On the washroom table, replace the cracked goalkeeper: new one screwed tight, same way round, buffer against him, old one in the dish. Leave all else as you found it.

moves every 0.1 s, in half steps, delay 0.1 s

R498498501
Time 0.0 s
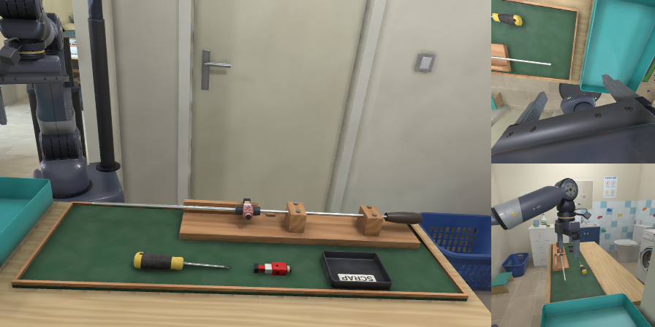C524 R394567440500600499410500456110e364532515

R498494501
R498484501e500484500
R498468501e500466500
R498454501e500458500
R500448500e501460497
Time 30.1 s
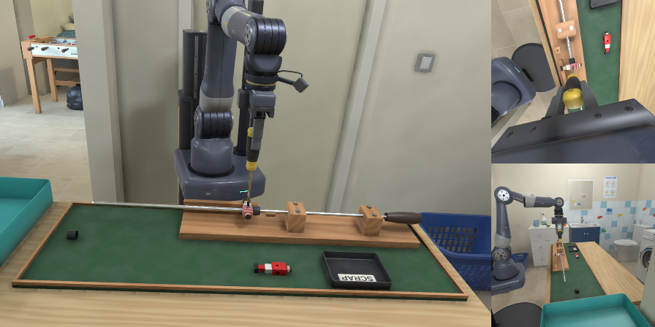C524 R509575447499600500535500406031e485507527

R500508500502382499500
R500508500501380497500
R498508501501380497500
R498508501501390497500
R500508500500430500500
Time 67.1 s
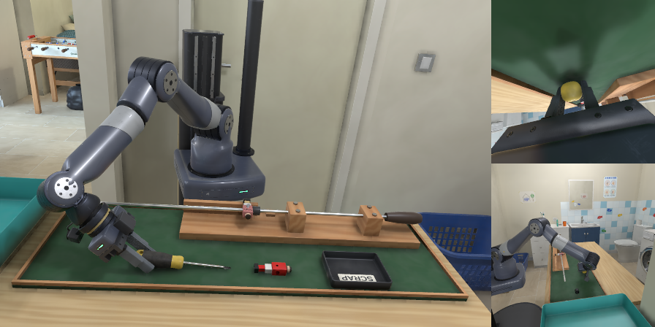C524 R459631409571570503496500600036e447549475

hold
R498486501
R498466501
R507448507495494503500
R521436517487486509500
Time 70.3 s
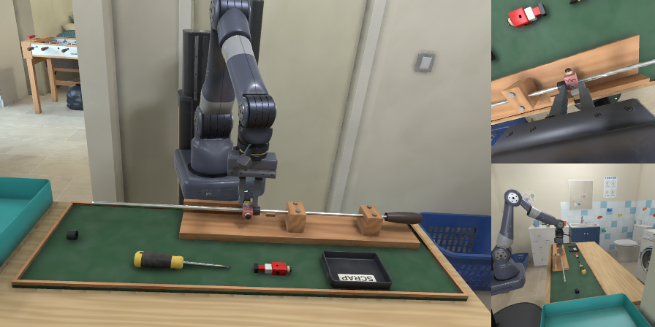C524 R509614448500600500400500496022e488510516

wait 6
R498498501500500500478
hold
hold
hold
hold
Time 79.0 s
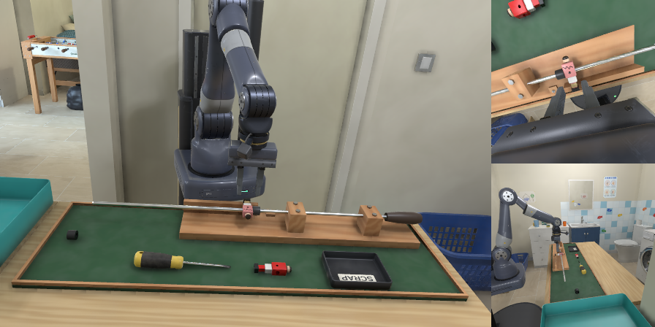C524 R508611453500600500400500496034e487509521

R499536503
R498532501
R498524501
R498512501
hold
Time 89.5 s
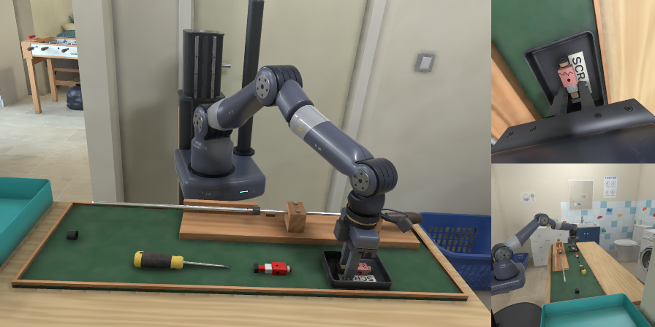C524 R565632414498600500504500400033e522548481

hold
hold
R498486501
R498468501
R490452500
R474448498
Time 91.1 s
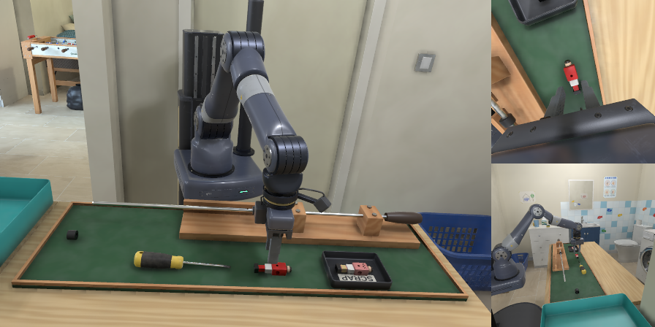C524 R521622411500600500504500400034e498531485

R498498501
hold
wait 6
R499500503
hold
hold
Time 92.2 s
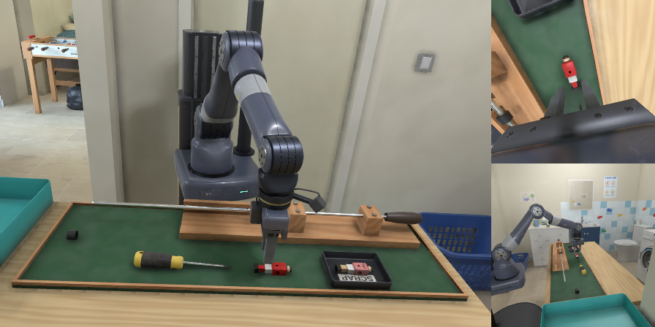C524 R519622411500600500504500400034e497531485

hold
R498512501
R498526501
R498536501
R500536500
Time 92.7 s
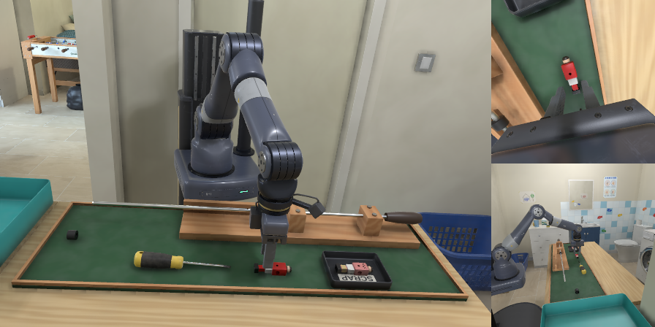C524 R519628411500600501504501400034e498532483

R500530500
R498522501
hold
R498500501
hold
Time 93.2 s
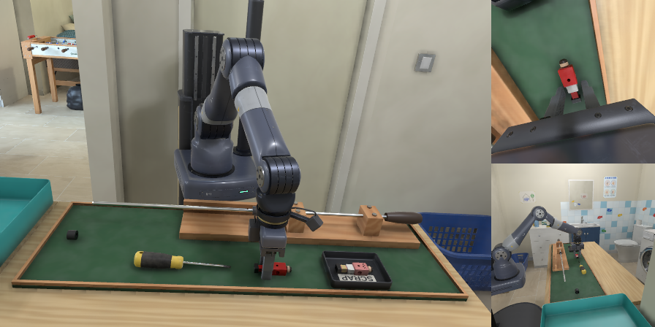C524 R520633411500600500504500400034e498534482

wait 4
R498498501499500498466
hold
R499498503500500500500
hold
hold
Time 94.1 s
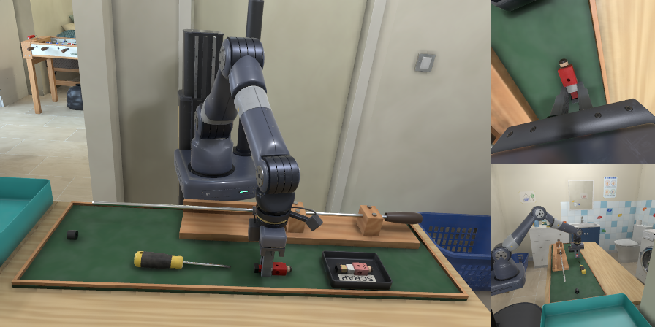C524 R520633411500600500504500400018e498534482

R498500501
R498488501
R497470502
R485456506500506500500
R463452513503514501500
R435448522503526501500
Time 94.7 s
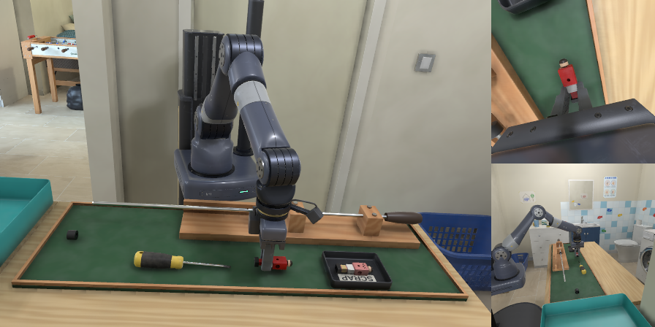C524 R517626412500600500501500400018e496530485

R406448532503536501500
R389450536506544501500
R385452537507546503500
R384458540505546504500
R383466541505546504500
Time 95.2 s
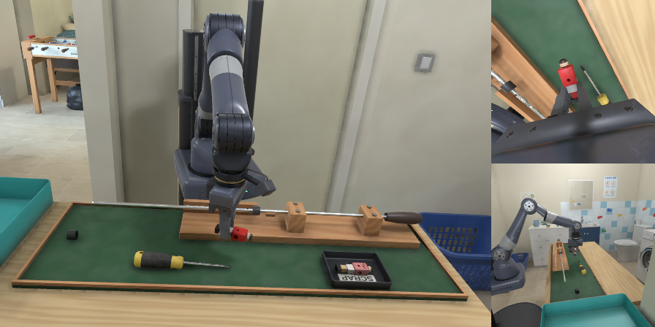C524 R491613421500600504464504407018e483520496

R378478542507548503500
R378492542506548505500
R378498542506548505500
R378500542506548505500
R376500541504550507500
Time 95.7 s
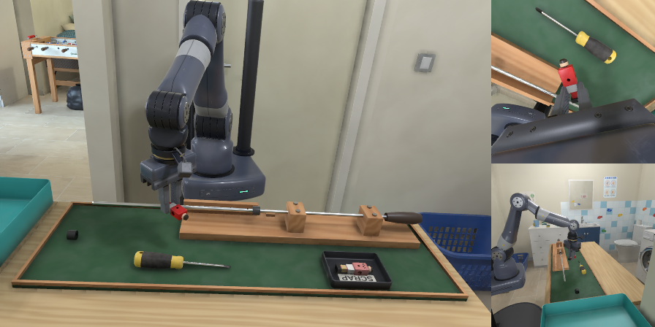C524 R458610432500600509427507432018e470516502

R378502542506548508500
R377504543506548508500
R378504542506548508500
R382502539506548508500
R394502536506542508500
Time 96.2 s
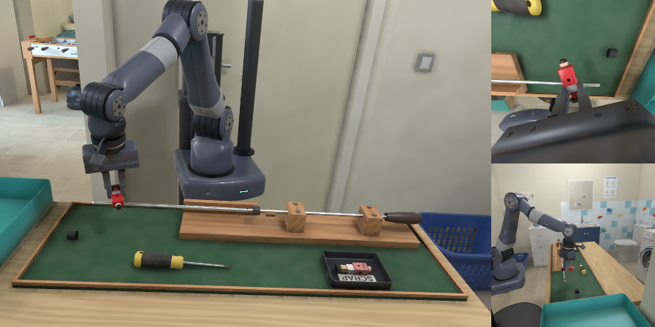C524 R428610443500599514405504468018e460517504

R415512528504534507500
R444526521503522505500
R472534512501512504500
R493532504
R503524501
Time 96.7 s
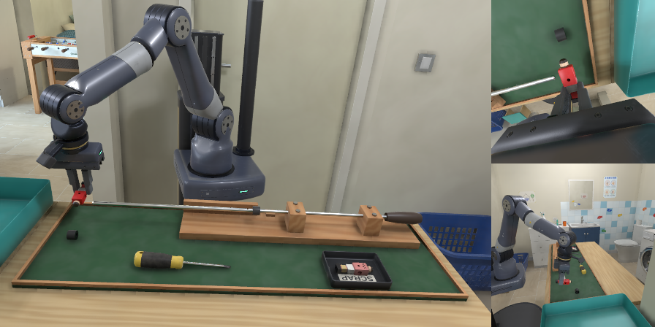C524 R408616450499598517400500496018e450521502

R503510501500500500500
hold
hold
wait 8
R503500501
hold
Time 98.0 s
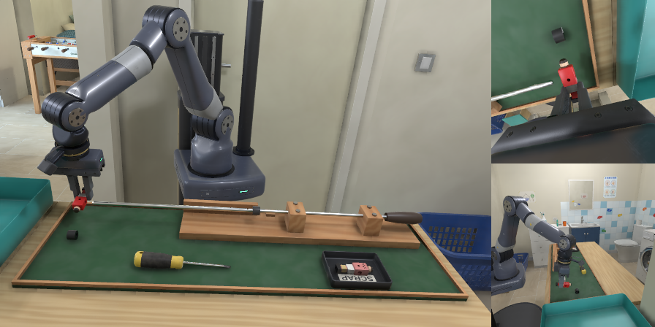C524 R409619450499598517400500496018e450521502

hold
hold
R503498501
R508498502
R513498501
R513498501
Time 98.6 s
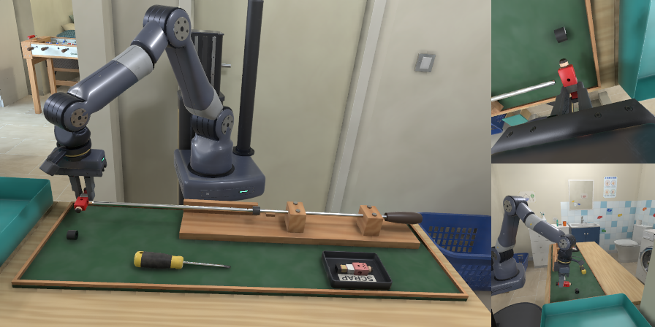C524 R410619450499598517400500496018e450521502

R510500500
R510500500
R513498501
R513498501
R511498502
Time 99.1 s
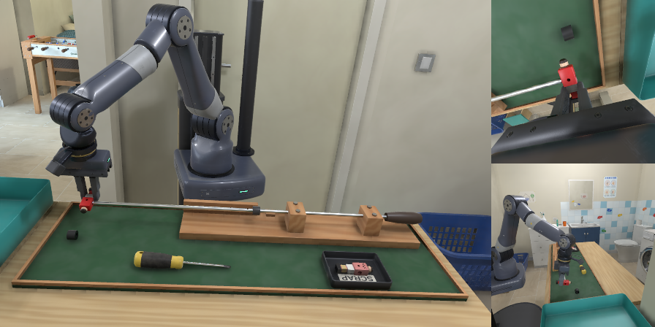C524 R413618450499598517400500496018e452520502

R511500502
R511500502
hold
R503498501
hold
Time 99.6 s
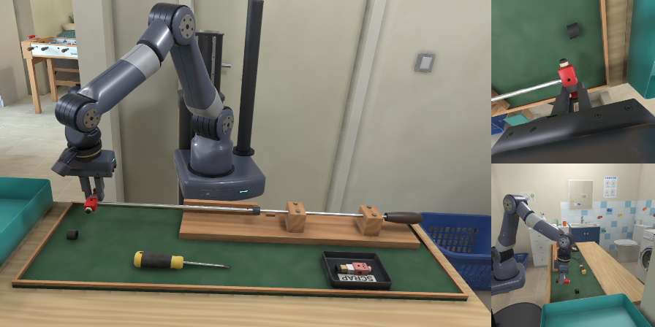C524 R415619450499598517400500496018e453520503

hold
R518498502
R541498504
R573498504
R598500506
R614498507
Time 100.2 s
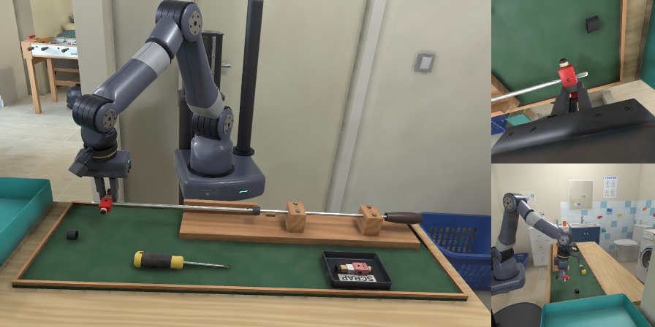C524 R427619450499598517400500496018e458518504

R614498507502500499500
R614498507
R611500507
R612500508
R614498507
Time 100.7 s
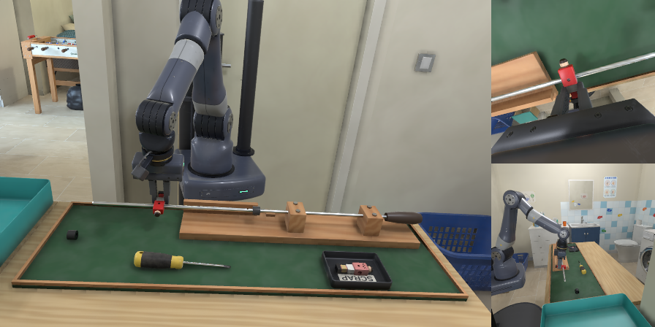C524 R458619452499598518400499496018e471513508

R613498506496500498500
R615500506492500498500
R613502506487502499500
R611502507487502499500
R601502506487500499500
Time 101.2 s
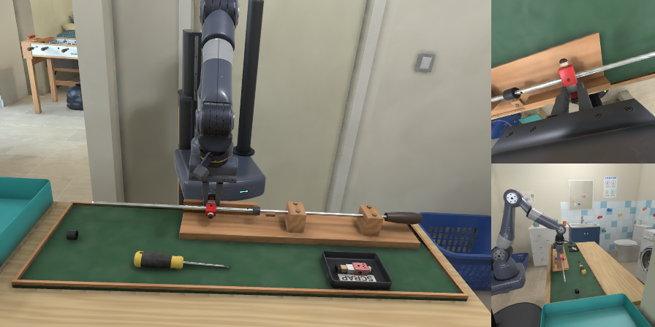C524 R492619453499599510400499497018e484511514

R590502504489500498500
R564500502491500497500
R537500501
R516500502
hold
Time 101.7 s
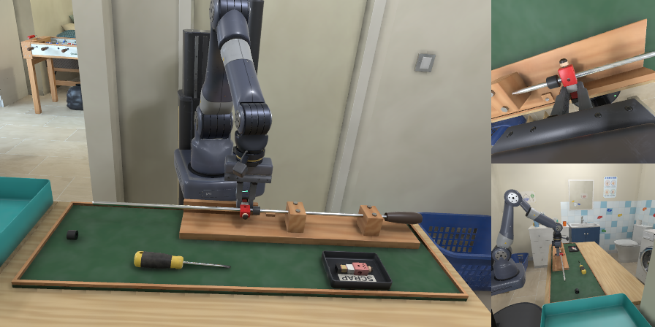C524 R507619454500600504400500496018e488510516

hold
hold
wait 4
R503498501
R506498501
R508500502
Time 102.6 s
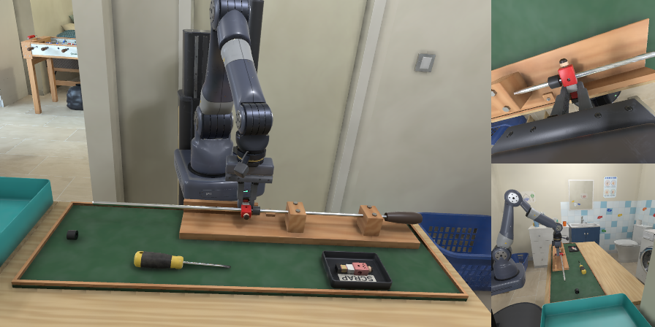C524 R508619453500600504400500496018e488510516

R507500500
hold
hold
hold
hold
hold
R500500500500500500500
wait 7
R500500500500500500510
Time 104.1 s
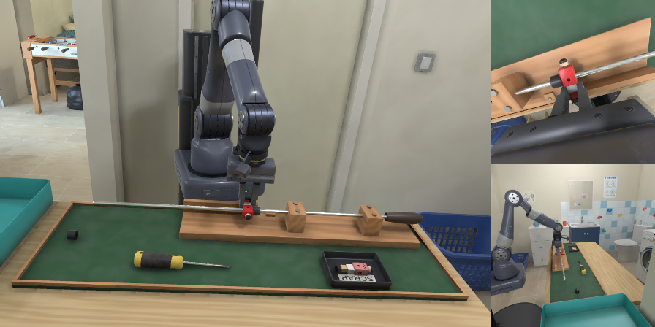C524 R509619454499600504400499497018e489510515

R500500500500500500506
hold
R498498501
R498494501
R500480500499500498500
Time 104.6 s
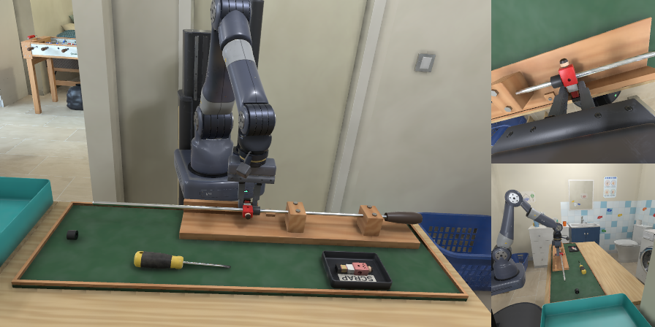C524 R509619454499600504400499497024e489510516

R504462502
R512450507
R525450512498498501500
R546464522496498501500
R563482529
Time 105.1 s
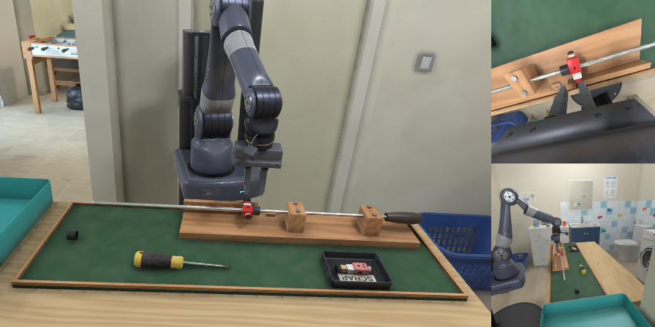C524 R513609455499600502400500496024e488508521

R558496528497500499500
R541506521
R521528513499500498500
R507544503
R500542500
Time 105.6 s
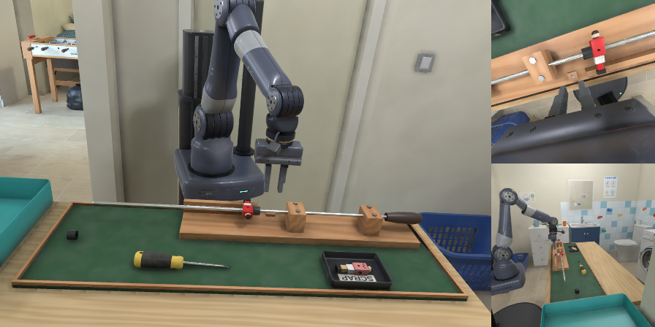C524 R525612461500600500400500496024e491508524

R498528501
R497514502
R498504501
hold
hold
hold
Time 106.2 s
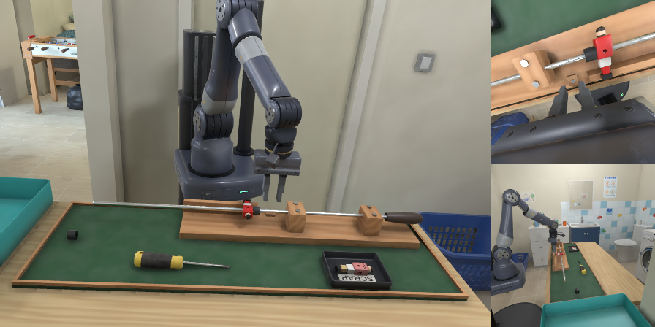C524 R525617460500600500400500496024e493509521

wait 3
R498500501
R498510501
R498520501
R498530501
R498532501
R498528501
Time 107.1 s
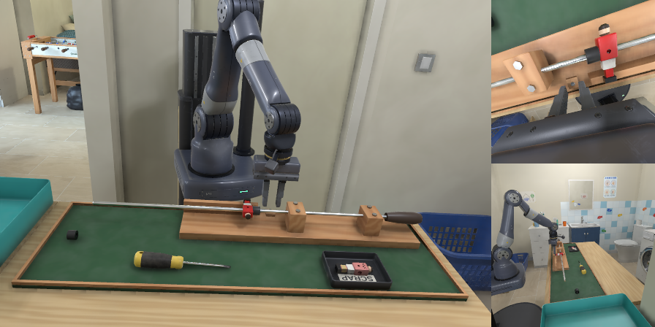C524 R525622461500600500400500496024e494510519

R498518501
R498510501
hold
hold
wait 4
R500498500500500500476
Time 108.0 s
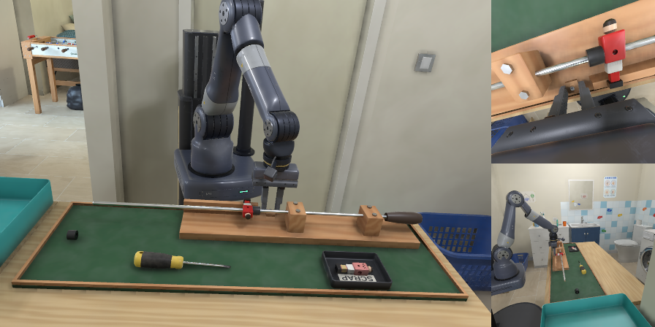C524 R524626461500600500400500496024e495511516

hold
hold
hold
hold
hold
R498488501
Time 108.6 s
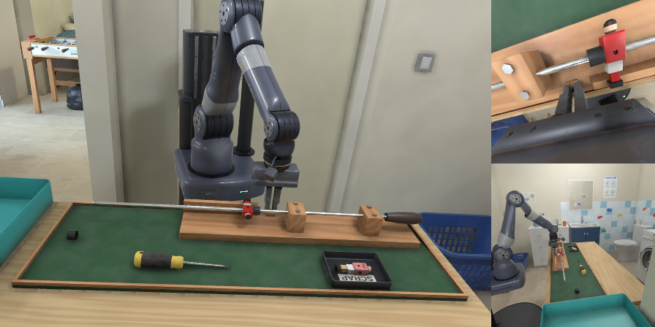C524 R525626461500600500400500496008e495511516

R498470501
R496450498
R491434494
R478440481
R459464465
